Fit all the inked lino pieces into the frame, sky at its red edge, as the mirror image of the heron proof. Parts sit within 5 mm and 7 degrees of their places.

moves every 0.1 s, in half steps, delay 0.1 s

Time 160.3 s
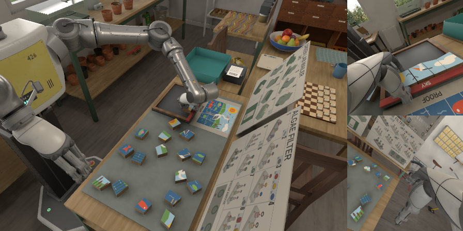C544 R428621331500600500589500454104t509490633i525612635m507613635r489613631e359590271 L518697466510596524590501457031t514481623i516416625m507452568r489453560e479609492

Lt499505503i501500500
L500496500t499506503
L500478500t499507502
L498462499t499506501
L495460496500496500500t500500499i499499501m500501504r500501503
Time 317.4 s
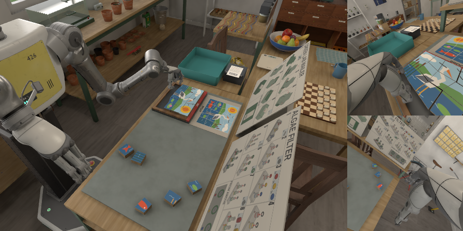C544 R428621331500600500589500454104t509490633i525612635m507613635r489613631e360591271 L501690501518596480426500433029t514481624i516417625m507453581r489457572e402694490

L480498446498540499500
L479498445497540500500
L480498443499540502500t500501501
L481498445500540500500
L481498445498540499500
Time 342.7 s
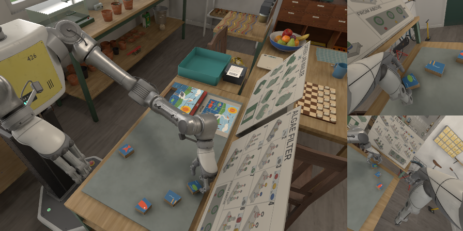C544 R427621331500600500589500454104t509490633i525612635m507613635r489613631e360591271 L520693355475596489461501592036t513485626i516413628m507453580r489457571e461655445

L492512491t501496496i500505496
L489518491t501496498i501501499
L490520494t500497501i501503501
L491522498t499502502i500501499
L494520500t500499498
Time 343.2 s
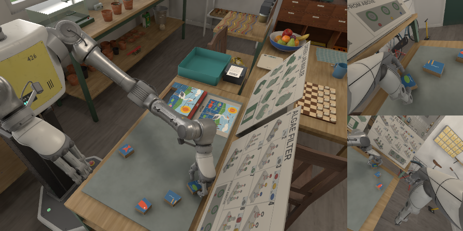C544 R428621330500600500589500454104t509490633i525612635m507613635r489613631e359591271 L518698353474596490462500593030t514482625i517418626m507453580r489457571e460656443

L497512503t500498500i500502499
Lt500500499i500499499
L499500502499500502500t500500501i500500499
Lt500495499i501505498m500500498r500500499
Lt500499498i500500499m500500501r500500501
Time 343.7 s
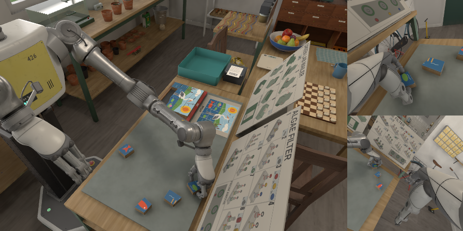C544 R428621330500600500589500454104t509490633i525612635m507613635r489613631e360591271 L518700353474596490462500593028t514481624i517419623m507453579r489457571e460656442

Li500499500
Lr500500501
L499496504
hold
hold
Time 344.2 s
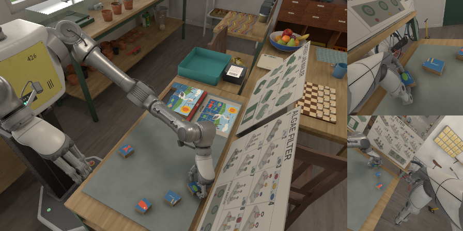C544 R428621330500600500589500454104t509490633i525612635m507613635r489613631e359591271 L518700353474596489462500593029t515481622i517418623m507453581r489457572e460656442

hold
Lt500497500i500503500
Lt501493500i501506500
Lt502490500i501509500
Lt502489500i501511500
Lt500499500i500502500m500500499r500500499
Lt500495498i501506497m500500497r500500497
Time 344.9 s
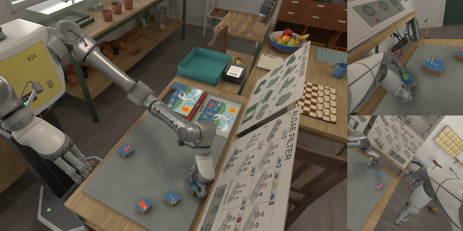C544 R428621330500600500589500454104t509490633i525612635m507613635r489613631e359591271 L518700353474596489462500593021t515476623i517423625m507453580r489457572e460656442

Lt501490497i502510495m500500496
Lt501489497i502511496r500500497
Lt501487497i502512496m500500497r500500497
Lt501488498i502511497m500500497r500500497
L499496504t501488498m500500497r500500497
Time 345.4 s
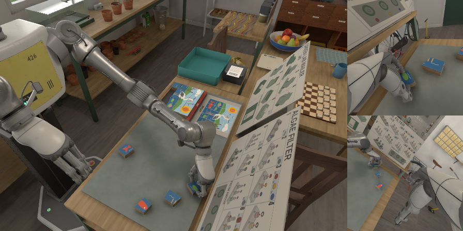C544 R428621330500600500589500454104t509490633i525612635m507613635r489613631e359591271 L518700353474596489462500593021t515475622i517424623m507453575r489457567e460656442

L499492504t501488498m500500497r500500497
L499478502t500488497m500500497r500499497
L499460502t500488497i501512496m500500497r500499497
L498450509500498500500t501489497m500500497
L496450517500494500500t501489497m500500497r500499498
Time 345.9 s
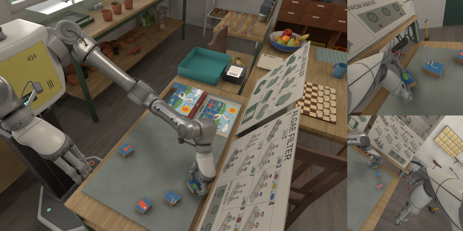C544 R428621330500600500589500454104t509490633i525612635m507613635r489613631e359591271 L518693353474596489461500592021t516475622i517424623m507453571r489456562e461655444

L493462536500488500500t501489498m500499497
L490474558500480500500t501489498r500499499
L488486579500470500500t501489498r500498499
L485492592500464500500t501488497
L484498599500462500500t501488497
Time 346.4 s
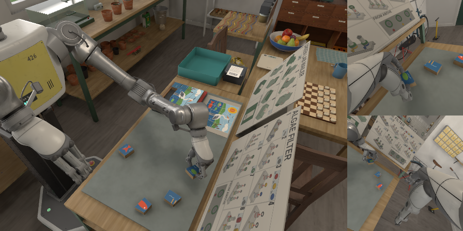C544 R428621330500600500589500454104t509490633i525612635m507613635r489613631e359591271 L516687366477596485446500584021t515475622i517424623m507452568r489454561e458662455

L483500601502460501500t501488497
L484500599502460501500t501489498
L484500599502460501500t501489498
L483500601500460500500t501489498
L481502599500460500500t501488497
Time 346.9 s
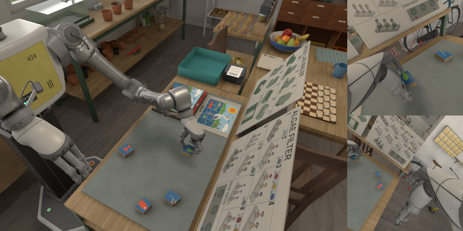C544 R428621330500600500589500454104t509490633i525612635m507613635r489613631e359591271 L512687394485596477418501557021t515475622i517424623m507452568r489453560e443677477

L483500601502460501500t501488497
L484500599502460501500t501488497
L484500599502460501500t501489498
L484502599502460501500t501489498
L484500599502460501500t501489498
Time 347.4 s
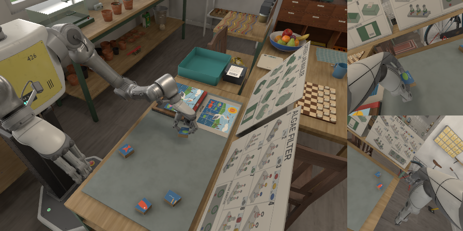C544 R428621331500600500589500454104t509490633i525612635m507613635r489613631e359591271 L509687419494596473403500524021t515475622i517424623m507452568r489453560e430684489

L482500598502460501500t501488497
L482500598503460500500t501488497
L482502598503460500500t501488497
L482502598502460501500t501489498
L482502598502460501500t501489498
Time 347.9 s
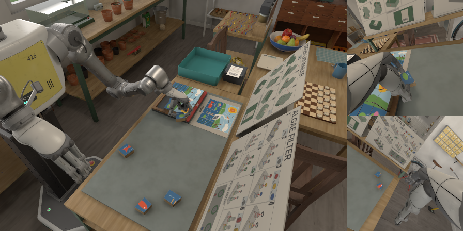C544 R428621331500600500589500454104t509490633i525612635m507613635r489613631e360591271 L505687444504596473401500488021t516475622i517424623m507452568r489453560e416688496

L482500598502460501500t501489498
L482500598502460501500t501488497
L484500596502460501500t501488497
L484502596503460503500t501488497
L482502598503460503500t501489498
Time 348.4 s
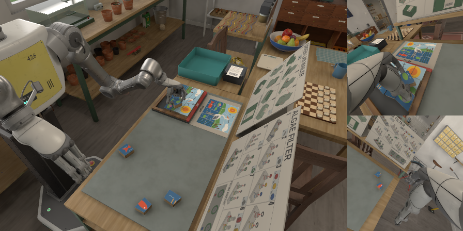C544 R428621331500600500589500454104t509490633i525612635m507613635r489613631e360591271 L502687467512596475409500457021t516475622i517424623m507452568r489453560e408690500

L482502598503460500500t500489498
L484500596503460500500t500489498
L484500596502458501500t501488497
L486502588502462501500t501488497e491498511
L487504573502468501500t501488497
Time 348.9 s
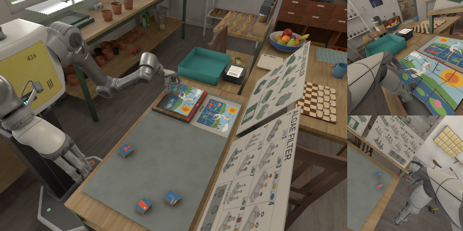C544 R428621331500600500589500454104t509490633i525612635m507613635r489613631e360591271 L498687494520596482432500426021t515475622i517424623m507452568r489453560e401690503

L490504555502478501500t500488498
L493504536502486501500t500489498
L494504519502492501500t500488498
L496504507t500488497
L499504502t500488497
